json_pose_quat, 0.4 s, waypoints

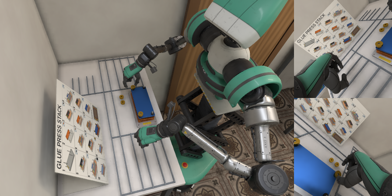R 426 -164 103, 0 0 -100, 100 9 0, 23, tips 15 21 124, 15 74 125, 6 43 74, -10 40 66, -21 39 60. L 433 190 121, -1 -1 -100, -95 32 0, 9, tips 18 -30 107, 18 -64 108, 7 -43 74, -10 -40 66, -21 -39 60. Base. Camera 585 576 948, -21 -59 -78, -97 25 6
{"right": {"position": [0.426, -0.164, 0.103], "rotation": [0.001, -0.676, -0.737, -0.002], "gripper": 0.023, "thumb": [0.015, 0.021, 0.124], "index": [0.015, 0.074, 0.125], "middle": [0.006, 0.043, 0.074], "ring": [-0.010, 0.040, 0.066], "little": [-0.021, 0.039, 0.060]}, "left": {"position": [0.433, 0.190, 0.121], "rotation": [0.005, 0.584, -0.811, 0.001], "gripper": 0.009, "thumb": [0.018, -0.030, 0.107], "index": [0.018, -0.064, 0.108], "middle": [0.007, -0.043, 0.074], "ring": [-0.010, -0.040, 0.066], "little": [-0.021, -0.039, 0.060]}, "base": [0.000, 0.000, 0.000]}

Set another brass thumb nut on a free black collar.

{"right": {"position": [0.475, -0.164, 0.098], "rotation": [0.000, -0.470, -0.883, -0.004], "index": [0.015, 0.073, 0.125], "middle": [0.006, 0.044, 0.073], "ring": [-0.010, 0.040, 0.065], "little": [-0.021, 0.040, 0.060]}, "left": {"thumb": [0.018, -0.029, 0.107], "middle": [0.007, -0.044, 0.073]}}
